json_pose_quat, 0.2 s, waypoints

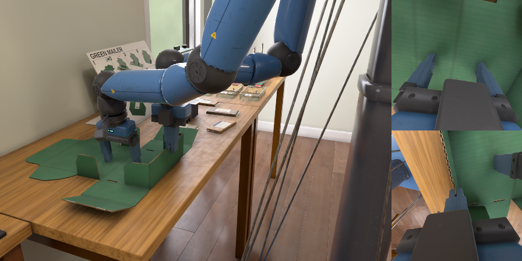R 379 -1 64, 1 0 -100, 100 -5 1, 2. L 519 26 17, 0 -16 -99, -100 7 -2, 83. Base. Camera 60 785 439, 28 -89 -36, -95 -30 0
{"right": {"position": [0.379, -0.001, 0.064], "rotation": [0.003, 0.726, 0.687, 0.004], "gripper": 0.002}, "left": {"position": [0.519, 0.026, 0.017], "rotation": [0.052, 0.679, -0.730, 0.059], "gripper": 0.083}, "base": [0.000, 0.000, 0.000]}

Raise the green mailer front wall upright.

{"right": {"position": [0.381, -0.001, 0.055], "rotation": [-0.001, 0.728, 0.685, 0.000], "gripper": 0.000}, "left": {"position": [0.517, 0.027, 0.006], "rotation": [0.046, 0.680, -0.728, 0.067]}}
